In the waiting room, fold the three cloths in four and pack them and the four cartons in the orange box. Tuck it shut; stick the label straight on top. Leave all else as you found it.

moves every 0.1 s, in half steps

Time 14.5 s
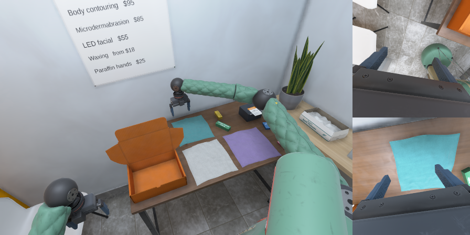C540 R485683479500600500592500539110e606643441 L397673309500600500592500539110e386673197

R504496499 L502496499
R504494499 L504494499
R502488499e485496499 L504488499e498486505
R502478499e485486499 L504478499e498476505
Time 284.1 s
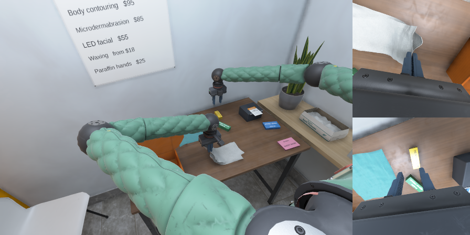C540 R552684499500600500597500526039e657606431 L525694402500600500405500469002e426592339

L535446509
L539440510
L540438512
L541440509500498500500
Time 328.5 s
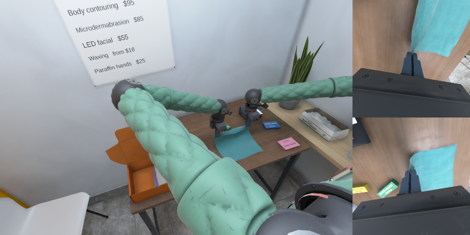C540 R590694444500600500531500405002e710614410 L540694427500600500532500405002e452572364

R514496455500496500500 L519496451e500502500
R515498457e512500492 L518498454500498500500e506500500
R517502456500498500500 L518502454500498500500e506504504
R517508456500498500500 L518508456
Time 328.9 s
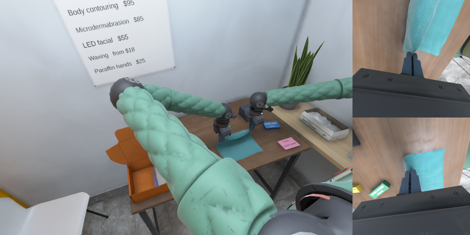C540 R593694435500600501533501406002e714613408 L544694417500600500534500406002e451570364

R518520456 L518518456
R519522457 L519522457
R517528458 L519528457
R514530461 L516532461
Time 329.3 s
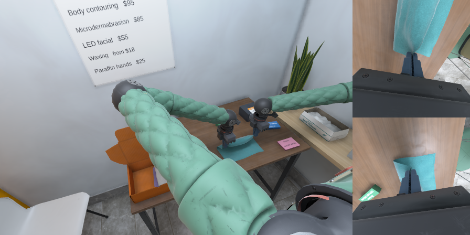C540 R597699426500600501533500406002e718615404 L548699408500600500534500406002e452574364

R515532463e504510492 L515534463e514528510
R514534466e504506494 L514534466
R514536468e502512493 L514536468
R511536471 L512536473
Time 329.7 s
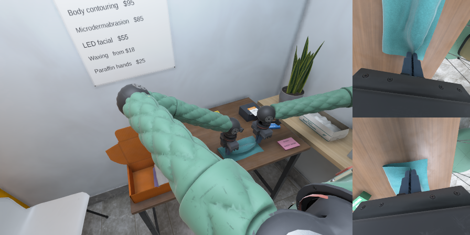C540 R600707419500600500533500406002e720617402 L551707402500600500534500406002e454579366

R509532476 L509532476
R507526483 L506526481
R504518488 L504520486
R502508493
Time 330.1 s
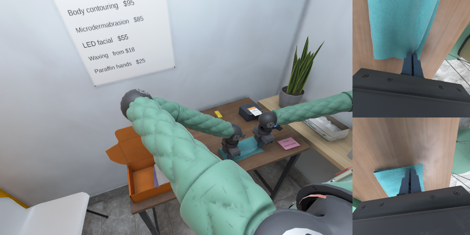C540 R602713416500600500533500406002e721620400 L552713398500600500534500406002e455584366

hold
hold
hold
R502498499500500500505 L504500499502500499510
R506500498500500500523 L506502498502500499523
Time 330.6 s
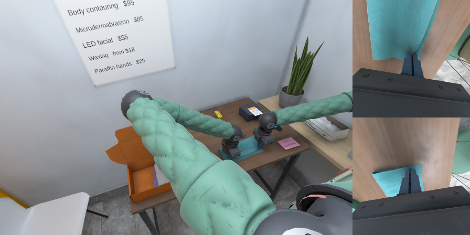C540 R602713416500600500533500406005e721620400 L552713398500600500534500406002e455584366

R509500489 L509500490
R508498480500500500517 L508498480500500500538
R507498477 L509498476
R505496479 L505496479
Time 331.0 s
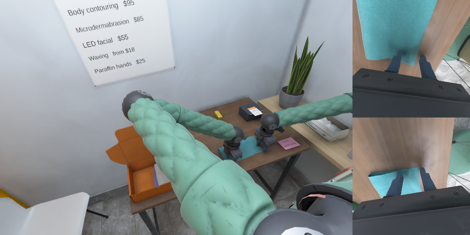C540 R604714413500600500533500406042e722620399 L554714395500600500534500406042e456585366

R502492487 L504492486e508496506
R500486494 L500486494e506492504
R499480498 L499480498
R499474498 L499474498
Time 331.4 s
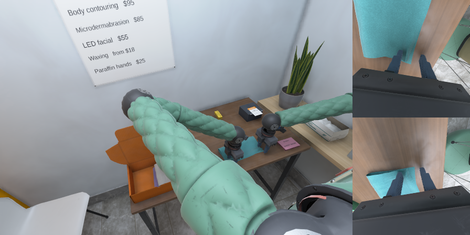C540 R604712412500600500533500406042e723619398 L555712394500600500534500406042e456583367

R499464498e498482507 L499466498
R499460498 L499462496
R499458498 L499460496
R499462496 L499460496
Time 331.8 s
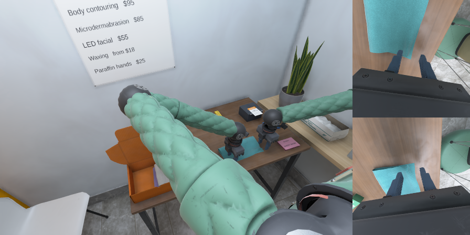C540 R604705412500600500533500406042e724615399 L555705394500600500534500406042e454578366

R499466498 L499466498
R499474498 L499474498
R499484496 L499486498
hold
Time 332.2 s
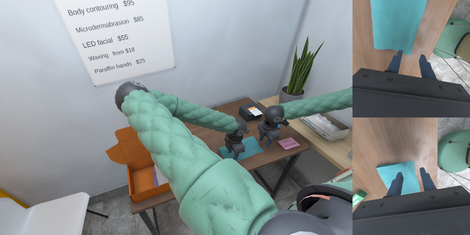C540 R604700412500600500533500406042e725614399 L555700394500600500534500406042e453575365

hold
R499498498
hold
hold
R499498498
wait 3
R502494506500494500500 L502496499500498500500
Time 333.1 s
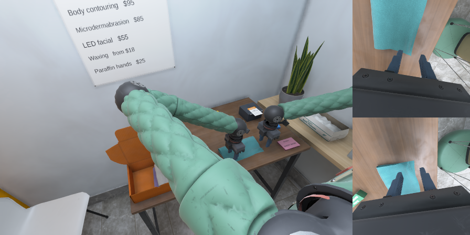C540 R604700412500600500534500406042e725614399 L555700394500600500534500406042e453575365

R507488514500486500503 L504494501500494500500
R515480526500478500500 L508492504500488500500
R521474535500472500500 L511492507500484500503
R523470541500468500500 L513492508500482500500e515508512
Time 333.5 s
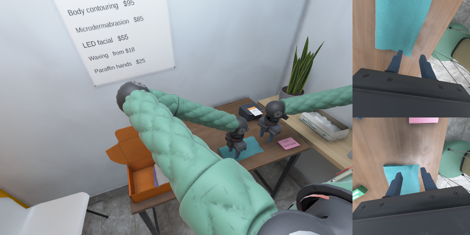C540 R608696418500600500549500413045e728610398 L557699396500600500543500410043e454575366

R524470545502466499505 L516492509500482500504e515508512
R524470545502464499500 L517492511502480499500e517508511
R523474541500464500500 L516494509500480500500
R520474540500464500500 L517492511500480500500
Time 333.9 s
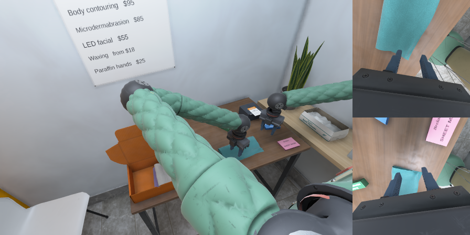C540 R613691428500600500570500428050e731605397 L560698398500600500555500416046e457576367

R522478539500464500505 L518494511500480500500
R521480537500464500500 L519496512500480500503
R521482537500464500500 L519496512500480500500
R519486531502464499500e498486505 L519496512502480499500
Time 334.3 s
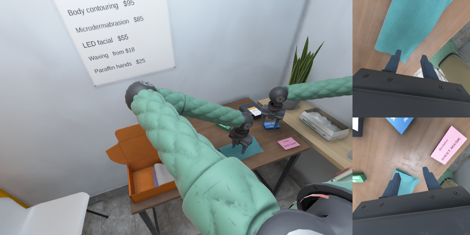C540 R617688436500600500586500449055e733602396 L564697401500600500567500425049e460578369

R519490530502464499503 L522496514502480499500
R519490530500464500500 L522498514500480500500
R521492529499464498500 L524498515500478500500
R521492529500464500500 L525500517500478500500e531516517
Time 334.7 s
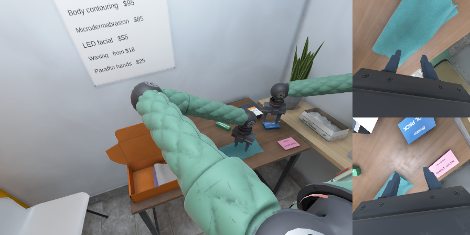C540 R622686442500600500596500473058e734599395 L569697405500600500577500436049e464580371

R519492530500464500504 L527500516500480500503
R519492530502464499500 L527500516500480500500
R518492528502464499500 L527500518502478499500
R517494526500464500500 L529500517502478499500
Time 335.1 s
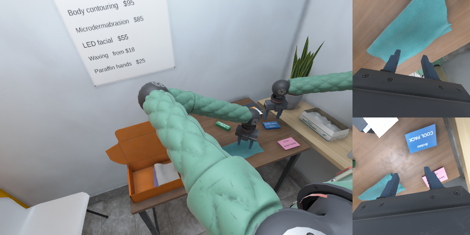C540 R626686449500600500600500499062e735598394 L575698409500600500586500449052e469582374

R517494524500464500504 L527500518500478500500
R517494524500464500500 L527500518500480500500
R515494520500464500500 L527500518500480500503e535514515
R513494519502466499500e491496510 L526500514500480500500
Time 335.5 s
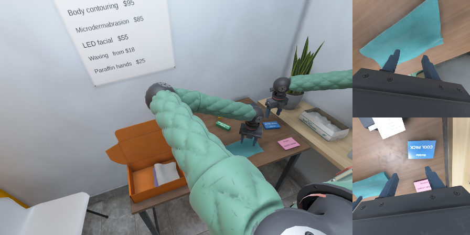C540 R630685454500600500597500525066e736597394 L581699413500600500593500462055e475585377

R512494517502466499504 L524500515502478499500
R509494514500464500500 L524502515502478499500
R508496512500464500500 L522502514500480500500
R508496510500464500500 L519502512500480500500
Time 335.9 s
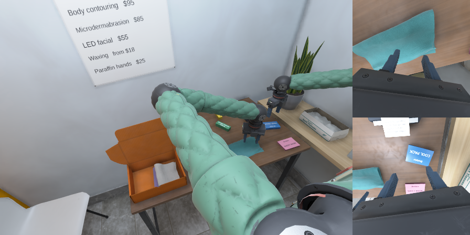C540 R632685457500600500587500549070e736595394 L586699416500600500597500477055e479587378

R507496508502464499500 L518502511500480500500
R506496506502464499500 L518504511502480499500
R504496505500464500503 L518504511500480500500
R504496505500464500500 L516504509501480502500
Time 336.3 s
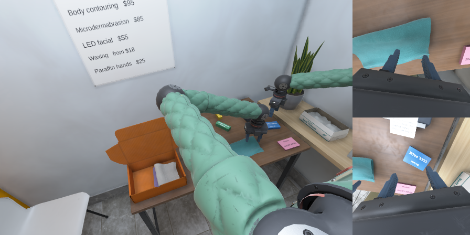C540 R633685459500600500572500569073e736595394 L590701419500600500600500491055e483590380

R504496505500464500500 L514504510501480502500
R504496505500464500500 L516506509502480499500e530518508
R503496503500466500500 L514508510500480500500e528516507
R503496503502464499500 L513508508500480500500
